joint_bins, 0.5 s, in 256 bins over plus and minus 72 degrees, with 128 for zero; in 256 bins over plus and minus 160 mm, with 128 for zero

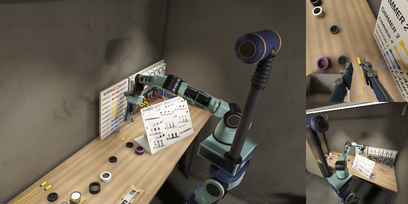R joints -36 68 -56 70 78 82 -125, 626 203 149, -6 43 -90, 99 13 -1, 26. Torso joints 425. Base. Camera -348 1144 1036, 56 -68 -48, -73 -67 10

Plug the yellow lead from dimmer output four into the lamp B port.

130 135 134 127 131 121 125 47 128 128 128 128
